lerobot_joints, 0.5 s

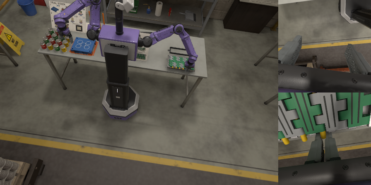R joints 138 53 -72 89 57 -46 77, 95 -713 49, 0 0 -100, 0 -100 0, 10. L joints 148 -8 -123 136 48 -84 53, -7 472 356, 0 0 -100, -29 -96 0, 94. Torso joints 830. Base. Camera -1134 -247 1525, 51 0 -86, 13 -99 7
{"right_j1.pos": 137.9, "right_j2.pos": 53.4, "right_j3.pos": -72.1, "right_j4.pos": 89.2, "right_j5.pos": 57.1, "right_j6.pos": -46.5, "right_j7.pos": 76.8, "right_grip.pos": 10, "left_j1.pos": 148.3, "left_j2.pos": -8.2, "left_j3.pos": -122.9, "left_j4.pos": 135.8, "left_j5.pos": 47.5, "left_j6.pos": -83.5, "left_j7.pos": 53.2, "left_grip.pos": 100, "t1.pos": 829.5, "forward.pos": 0.0, "left.pos": 0.0, "turn_left.pos": 0.0}

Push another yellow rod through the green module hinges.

{"right_j1.pos": 139.0, "right_j2.pos": 50.9, "right_j3.pos": -74.0, "right_j4.pos": 90.7, "right_j5.pos": 57.5, "right_j6.pos": -48.2, "right_j7.pos": 77.5, "right_grip.pos": 26, "left_j1.pos": 148.3, "left_j2.pos": -8.1, "left_j3.pos": -122.8, "left_j4.pos": 135.8, "left_j5.pos": 47.6, "left_j6.pos": -83.4, "left_j7.pos": 53.3, "left_grip.pos": 100, "t1.pos": 829.6, "forward.pos": 0.1, "left.pos": 0.0, "turn_left.pos": 0.0}
